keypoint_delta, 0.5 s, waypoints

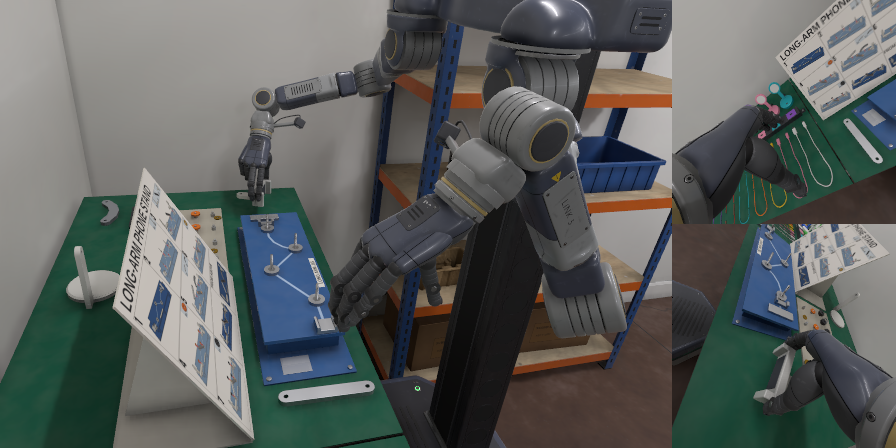R -172 547 1220, 0 100 0, -13 0 -99, 92, tips 15 -6 124, 24 102 125, 6 101 126, -9 40 57, -21 40 52. L 81 333 447, 0 100 0, 97 0 26, 96, tips 15 12 123, 21 -106 124, 4 -106 125, -13 -107 122, -28 -104 102. Base. Camera 613, 3 47 88, 100 -6 0

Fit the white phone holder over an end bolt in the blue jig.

R508440459424500463574500533t501524502i499485503m500488501r499503498l500502498 L499500500501500500501500500 B500500500
